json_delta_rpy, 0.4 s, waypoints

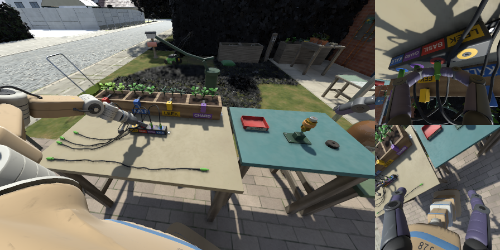R 360 -179 1218, 37 24 -90, -13 -94 -31, 126, tips 0 -74 146, 0 74 147. L 465 545 854, 63 -5 -78, 6 100 -2, 8, tips 0 12 130, 0 -12 131. Base. Head 29 42. Camera 94 40 1359, 65 35 -67, 48 -88 0

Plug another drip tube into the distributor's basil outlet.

{"right": {"position": {"x": -0.5, "y": 0.2, "z": 0.3}}, "left": {"position": {"x": -3.6, "y": -0.6, "z": -13.8}, "rotation": {"roll": -0.1, "pitch": 0.5, "yaw": 0.0}, "grip": 0.00, "thumb": {"thumb_x": 0.0, "thumb_y": -23.7, "thumb_z": -18.7}, "index": {"index_x": 0.0, "index_y": 35.3, "index_z": -31.9}}, "base": {"forward": 0.1, "left": -0.1, "turn_left": 0.0}}
